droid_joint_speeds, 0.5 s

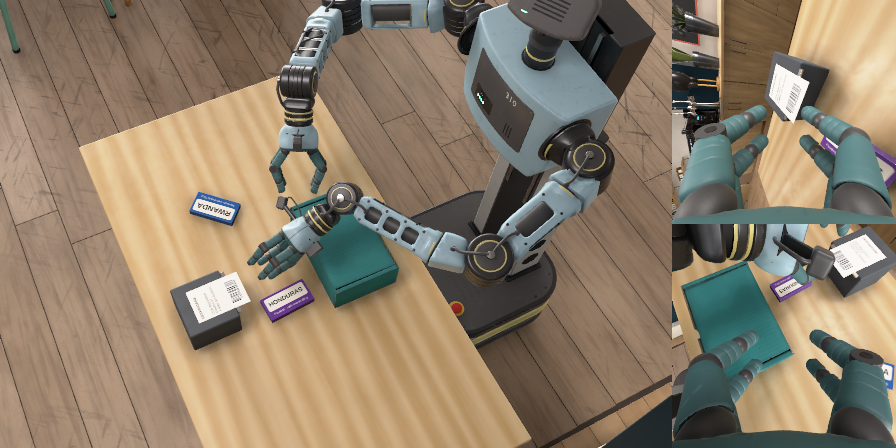R joints 75 39 -65 94 88 -69 77, 567 -59 161, 28 55 -79, 89 -45 0, 53, tips 19 -34 131, 19 34 131, -19 34 131, -19 -34 131. L joints 74 20 -79 79 18 -68 85, 709 76 132, 86 8 -50, -47 -26 -85, 35, tips 18 26 131, 19 -26 131, -19 -26 131, -19 26 131. Torso joints 616. Base. Camera 947 764 1567, -25 -43 -87, -89 45 4

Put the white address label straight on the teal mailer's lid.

[0.00, 0.00, 0.00, 0.00, 0.00, 0.00, 0.00, 0.52, 0.000, 0.000, 0.000, 0.000, 0.000, 0.000, 0.000, 0.000, 0.000, 0.000, 0.000, 0.000, 0.05, 0.04, -0.17, -0.03, -0.17, 0.25, -0.13, 0.68, 0.000, 0.000, 0.000, 0.000, 0.000, 0.000, 0.000, 0.000, 0.000, 0.000, 0.000, 0.000, 0.000, 0.000, 0.000, 0.000]
